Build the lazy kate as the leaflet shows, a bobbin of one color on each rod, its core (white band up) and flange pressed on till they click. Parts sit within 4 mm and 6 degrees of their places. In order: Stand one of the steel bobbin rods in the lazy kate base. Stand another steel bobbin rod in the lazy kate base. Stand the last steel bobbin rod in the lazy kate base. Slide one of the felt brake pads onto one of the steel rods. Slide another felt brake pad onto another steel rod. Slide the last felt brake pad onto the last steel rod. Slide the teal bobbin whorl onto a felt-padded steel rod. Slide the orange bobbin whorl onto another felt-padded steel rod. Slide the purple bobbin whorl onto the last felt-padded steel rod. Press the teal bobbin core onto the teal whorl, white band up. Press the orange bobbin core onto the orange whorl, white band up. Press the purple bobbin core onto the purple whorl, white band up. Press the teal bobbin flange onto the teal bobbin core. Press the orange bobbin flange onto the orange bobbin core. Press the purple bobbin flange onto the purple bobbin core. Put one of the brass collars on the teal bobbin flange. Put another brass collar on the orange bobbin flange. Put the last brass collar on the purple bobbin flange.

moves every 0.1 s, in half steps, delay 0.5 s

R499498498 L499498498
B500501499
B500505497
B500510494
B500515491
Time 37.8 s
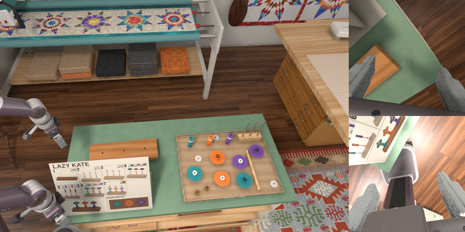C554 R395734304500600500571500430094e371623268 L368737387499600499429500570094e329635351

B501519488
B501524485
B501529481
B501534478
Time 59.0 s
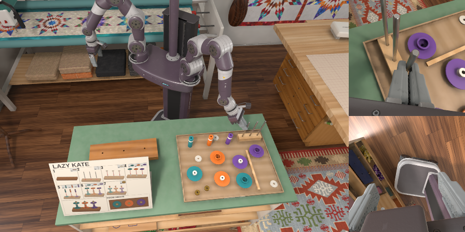C554 R383751545500600500515500599094e430644547 L608762422562571467453500412006e556657464

L405464451502522500500
L398472447500524502500
L395478444500524502500
L392482446500524502500
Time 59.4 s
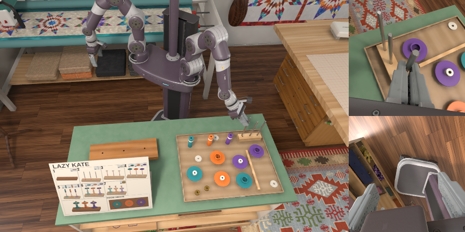C554 R383751545500600500515500599094e430644547 L603749419561570464449500414006e549649470

L392486446500524502500
L392486446500526502500
L392488447500526500500
L391488451500526502500
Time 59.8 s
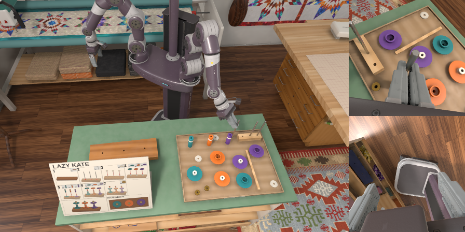C554 R383751545500600500515500599094e430644547 L582743409555571456437501423006e539645472

L388488455500526502500
L386488461500526502500
L385488466500526502500
L383488472500524502500
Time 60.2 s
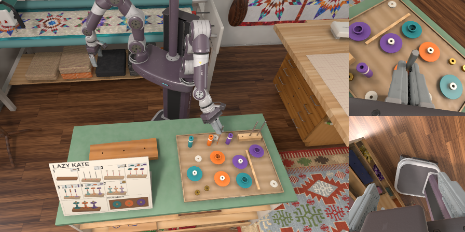C554 R383751545500600500515500599094e430644547 L560740397547571447424501435006e531644470

L382488478500524502500
L380488484498526500500
L381488490500526500500
L382488494500524502500
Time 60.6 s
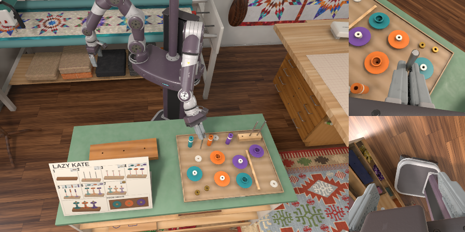C554 R383751545500600500515500599094e430644547 L536738389536571440414501449006e524645469

L381488498500524502500
L382490503500524502500
L380488509500524502500
L381488513500524502500
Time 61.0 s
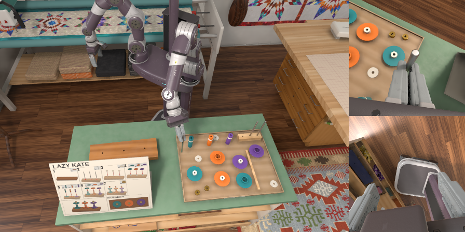C554 R383751545500600500515500599094e430644547 L511736385526571434407501464006e516646468

L382488517500522502500
L383488520500522502500
L384490524500522500500
L384492526500522500500
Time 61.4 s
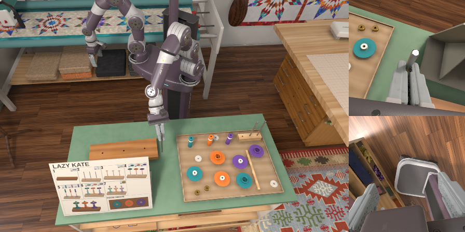C554 R383751545500600500515500599094e430644547 L483734386513571431402500482006e508648468

L383492528500522502500
L383496528500522502500
L385498528500522502500
L385504528500522502500
